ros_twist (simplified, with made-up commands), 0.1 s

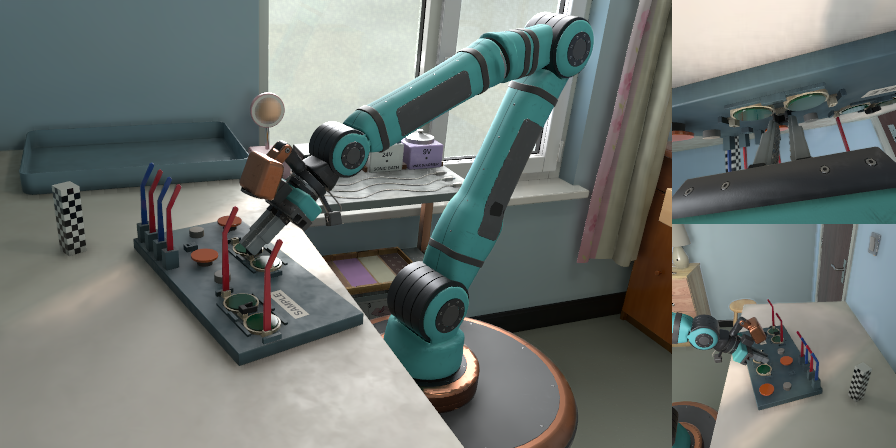R 453 157 47, 71 29 -64, -38 93 0, 13. Camera 545 1182 539, -21 -89 -40, -98 21 4

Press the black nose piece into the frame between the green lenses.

twist: {linear: {x: 0.010, y: 0.004, z: -0.036}, angular: {x: -0.03, y: 0.07, z: 0.00}}
gripper: {position: 0.000}
